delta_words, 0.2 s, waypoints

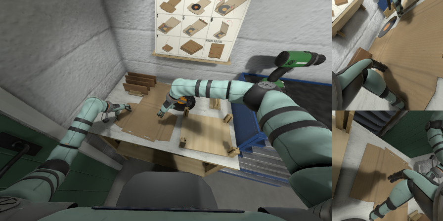R 8 528 389, 11 92 37, -81 30 -50, 81, tips 13 -11 103, 18 89 104, 4 90 106. L -271 580 404, -4 100 6, -73 1 -69, 81, tips 13 10 103, 18 -89 104, 3 -90 105. Base. Head 1 49. Camera 593, 0 80 60, 100 0 0

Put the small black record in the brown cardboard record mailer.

R right 10 up 1 away 12 tipnear 3 cw 8 tipleft 3t500500500i500500500m500500500 L down 2 tipaway 0t500500500i500500500m500501500
